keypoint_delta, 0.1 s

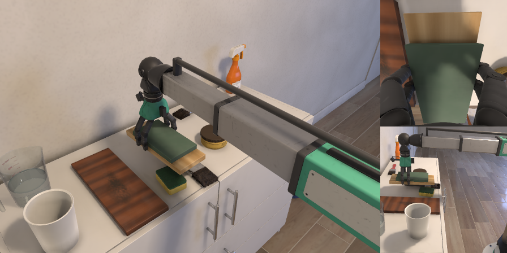R -112 618 852, 0 100 0, 71 0 70, 103, tips 18 -59 148, 18 60 147, -18 60 147, -18 -59 147. Camera 708, 0 56 83, 100 0 0

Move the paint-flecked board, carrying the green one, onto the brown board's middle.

R461499468509499509490501485t500537498i500438490m500439489r500561489
